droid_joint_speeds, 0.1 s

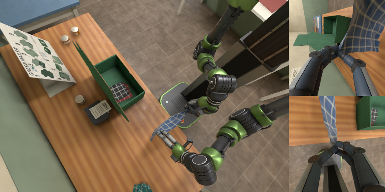R joints -40 1 127 10 -99 125, 416 11 264, 33 -24 -91, 0 -97 25, 0, tips 0 -6 146, 12 6 147, -12 3 148. L joints -4 25 85 21 -106 -77, 614 21 264, 4 -87 -49, -2 49 -87, 0, tips 0 6 146, 12 -4 147, -12 -4 148. Torso joints 717. Base. Camera 765 -52 934, -28 -19 -94, -79 60 12

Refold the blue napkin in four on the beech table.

[-0.01, 0.02, -0.01, -0.02, -0.03, 0.05, 1.00, 0.000, 0.000, 0.000, 0.000, 0.000, 0.000, 0.000, 0.000, 0.000, 0.00, 0.00, 0.01, 0.00, -0.01, 0.00, 1.00, 0.000, 0.000, 0.000, 0.000, 0.000, 0.000, 0.000, 0.000, 0.000, 0.000, 0.000, 0.000, 0.00]
